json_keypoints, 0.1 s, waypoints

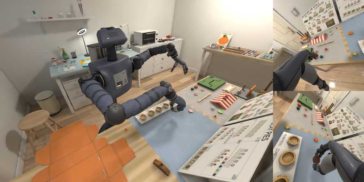R 533 104 66, 0 0 -100, 67 74 0, 26, tips 15 24 124, 24 65 126, 6 65 125, -10 41 61, -21 40 56. L 380 451 169, 0 0 -100, -98 -21 0, 96, tips 15 12 123, 21 -106 124, 4 -106 125, -13 -107 122, -28 -104 102. Base. Camera 701 -494 621, -54 62 -57, 76 64 -3
{"right": {"points": [532.9, 103.6, 186.1, 517.7, 86.5, 66.1, 548.8, 120.9, 66.2], "thumb": [15.2, 23.7, 124.3], "index": [23.6, 65.0, 125.5], "middle": [5.8, 65.2, 125.2], "ring": [-10.0, 40.6, 61.5], "little": [-21.3, 39.6, 55.6]}, "left": {"points": [380.3, 450.9, 289.2, 323.5, 438.8, 169.2, 437.0, 462.6, 169.2], "thumb": [15.1, 12.0, 123.1], "index": [21.1, -105.7, 124.2], "middle": [4.0, -106.2, 125.3], "ring": [-12.5, -106.9, 121.6], "little": [-28.1, -104.4, 102.2]}, "base": [0.0, 0.0, 0.000]}

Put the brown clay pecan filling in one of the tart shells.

{"right": {"points": [466.7, 32.1, 198.1, 457.2, 19.2, 78.2, 476.1, 44.8, 78.1], "thumb": [15.8, 28.8, 123.4], "index": [23.3, 62.2, 125.0], "middle": [5.8, 63.8, 124.9], "ring": [-10.1, 40.7, 61.2], "little": [-21.0, 40.0, 54.9]}, "left": {"points": [380.0, 450.5, 289.9, 323.2, 438.6, 169.9, 436.7, 462.3, 170.0]}}
